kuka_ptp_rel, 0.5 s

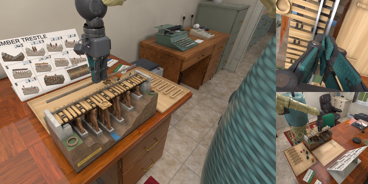R joints 125 9 63 108 -61 -64 -16, 590 142 234, 1 0 -100, 98 18 1, 4. Torso joints 587. Base. Camera 111 330 525, 64 -50 -58, -59 -81 4

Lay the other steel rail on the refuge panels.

PTP_REL {A1 1.46, A2 0.41, A3 -0.48, A4 6.65, A5 -1.43, A6 3.75, A7 5.23}
GRIP(0.0)
